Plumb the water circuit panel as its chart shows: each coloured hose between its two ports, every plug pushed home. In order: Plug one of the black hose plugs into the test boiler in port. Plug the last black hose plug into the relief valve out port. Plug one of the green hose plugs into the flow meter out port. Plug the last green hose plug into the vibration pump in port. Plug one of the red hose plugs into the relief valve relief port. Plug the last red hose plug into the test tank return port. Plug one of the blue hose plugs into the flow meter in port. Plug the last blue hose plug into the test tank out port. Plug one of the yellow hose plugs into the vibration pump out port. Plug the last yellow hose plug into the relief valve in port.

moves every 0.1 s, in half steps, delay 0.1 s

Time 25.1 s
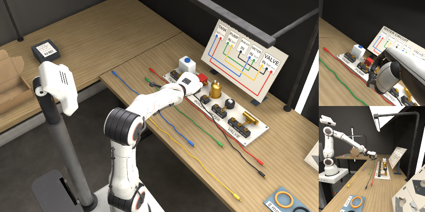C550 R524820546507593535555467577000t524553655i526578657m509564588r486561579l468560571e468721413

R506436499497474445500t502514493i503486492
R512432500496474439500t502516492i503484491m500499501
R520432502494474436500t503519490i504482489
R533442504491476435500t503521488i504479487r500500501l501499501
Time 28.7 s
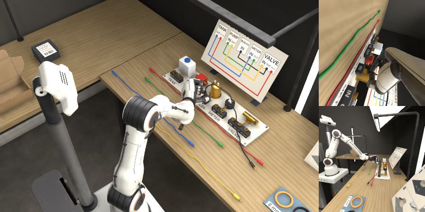C550 R550830551579539546451497587000t523553655i526579658m509564589r486561579l468559572e480727431

Rt500498500i500502500
R501494497t500497500i499503500
R502484499499500498500
R502476499496500498500t502504500i501496499m499498517r500496515l502496513
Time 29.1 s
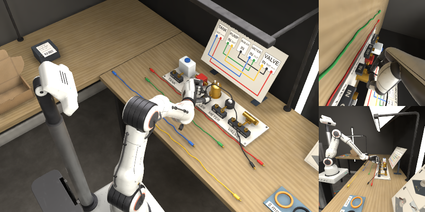C550 R550830551579539546451498587003t523549655i525582658m509564589r486561579l468559572e480727431

R502474499t502507500i501494499
R504474500t501506500i501494500
R503484498t500499500i500495500
Rt500502498i500497498m500501500r500500499l500500499
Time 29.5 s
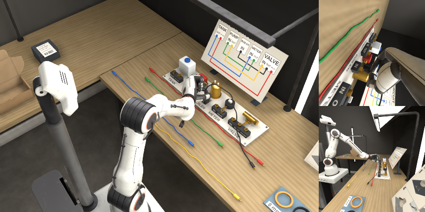C550 R551825552580539546451499587000t525554655i526578657m509561605r486557593l470555584e479726429

R499498498500500500500t501506497i501494496m500500496r500500496l500500497
Rt501509496i502492495m500500495r500500496l501501496
Rm500500495r500500496l501501496
Rt501508497m500500496r500500496l501501496
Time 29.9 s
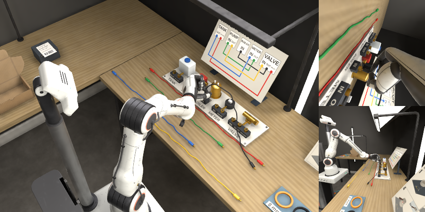C550 R551825552580539546451500587000t525555654i527576656m509562601r486557590l470556581e479726428

Rt501509496m500500496r500501496l501501497
Rt501510496i501491495m500500496r500501496l501501497
Rt501511495i501489494m500500496r500501496l500501497
R498502497m500500496r500501496l500501497
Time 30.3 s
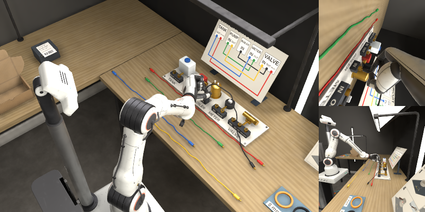C550 R551825552580539546451500587000t524556654i526576657m509562595r486558585l470557577e478726428

R496504498i502489494m500500496r500501496l500501497
R496510498m500501497
R498516497m500501497r499502498l500501498
R499520494m500502498
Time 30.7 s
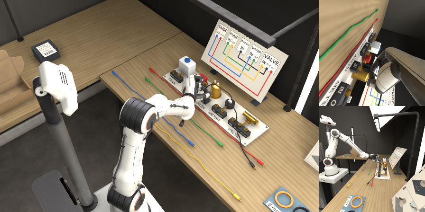C550 R551825552580539546451499587000t524556654i526575657m509563590r486559581l469559573e479726429

R499524494t502510495r499502499
R499526494
R499526494
hold
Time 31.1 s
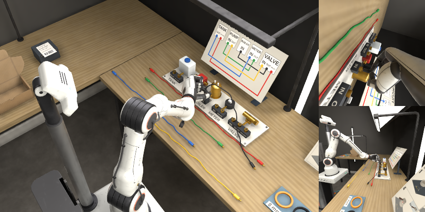C550 R551826552580538546450499587000t523556654i526576657m509564589r485561580l469559572e479726430

hold
hold
hold
hold
hold
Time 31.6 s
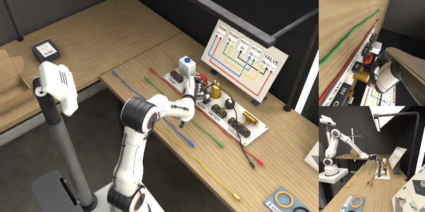C550 R551827552580539546450499587000t523556654i526576657m509564589r485561580l469559572e479727430

hold
R498508497t503509495i502491494m500499501r500500501l500500501
R498500497500500500500t502501498i501499497m500497505r500497504l501499502
R498498497t501492501i499509499m500500509r500499507l501498506
Rt501489501i498512500m500499509r500498508l501497510
Rt500489501i498511501
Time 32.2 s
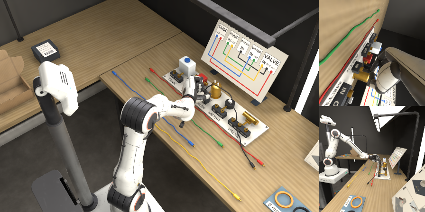C550 R551827552580539546450499587000t524554654i526578656m509562594r486559584l469558575e479726429

Rt500495500i499505500m500500503r500500503l501499505
Ri500501500m500500503r500500503
Rm500500503r500500503l501500502
R498498497m500500503
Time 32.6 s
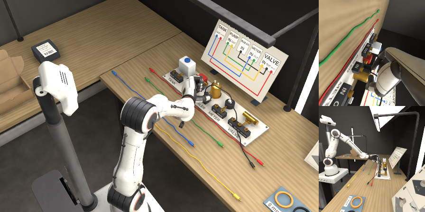C550 R551827552580539546450499587009t524544654i525589656m509562601r486558591l470556584e479726429

R487494489501498502500m500500503r500499502
R471486483m500500503
R452466471502496499500
R443446460504492495500
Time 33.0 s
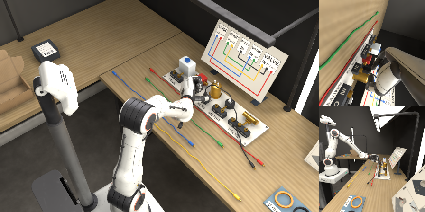C550 R546825549579539547449498586009t524544654i525589656m509561605r486557593l470556585e475724424

R463426443514488492500
R496420428519484489500
R535444411515482491500
R560472403510482494500
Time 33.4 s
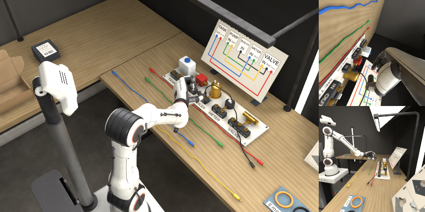C550 R540811539577530557442494581009t524545654i525589656m509561605r486557594l470556585e468721411

R567490406503480498500
R565498411497478499500
R567502415491474501500
R568502416483466503500
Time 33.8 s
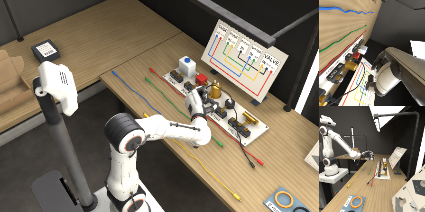C550 R554806518564526572427493568009t524545654i525589656m509561605r486557594l470556585e473721407

R568504416476460503500
R568506416464456499500
R566508420455452495500
R562508425446452493500
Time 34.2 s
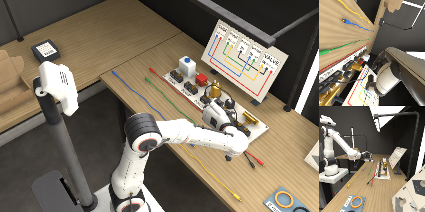C550 R567808501538541583408505540009t524545654i525589656m509561605r486557594l470556585e490725410

R559508431440456490500
R556508433435462486500
R552510436431466483500
R551514438429472483500
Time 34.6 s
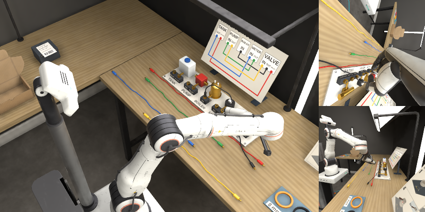C550 R576811487518568571402521506009t524545654i525589656m509561605r486557594l470556585e501730413

R552518440427478484500
R550526439427482484500
R548538440425484485500
R537560454426484489500
